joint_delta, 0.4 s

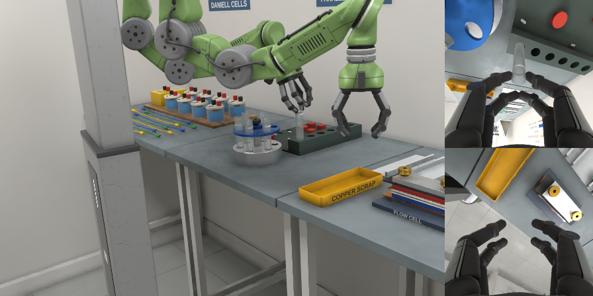R joints 52 -9 62 64 106 164 91, 338 -527 205, 0 0 -100, 79 -61 0, 42, tips 19 -28 146, 18 29 146, -18 29 147, -18 -29 147. L joints -22 -10 43 80 159 113 16, 492 -47 157, 20 -39 -90, 89 46 0, 18, tips 18 17 146, 18 -17 146, -18 -6 142, -18 6 143. Torso joints 847. Base. Camera -345 -1391 508, 36 89 -29, 91 -40 -8

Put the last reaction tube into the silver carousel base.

R500499501501500500499501t500501500i500500500m500500500r500500500 L496466595538421650430485t500488496i500516494m500505498r500495498 B500500500
